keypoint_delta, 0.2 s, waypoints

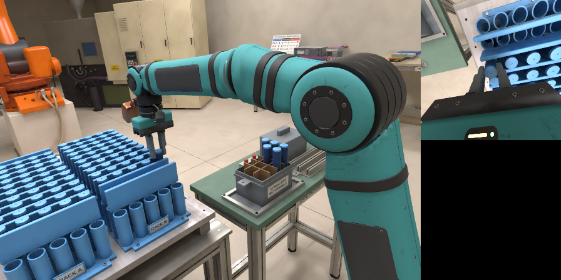R -190 356 790, 0 100 0, -76 0 -65, 26. Camera 536, -3 38 92, 100 8 0

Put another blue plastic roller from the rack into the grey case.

R500439500482501484520501517
